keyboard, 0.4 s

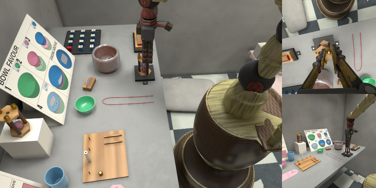R 27 673 769, 0 100 -1, -10 -1 -99, 19. Camera 801, 0 77 64, 100 0 0

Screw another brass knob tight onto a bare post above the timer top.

> s1 q47
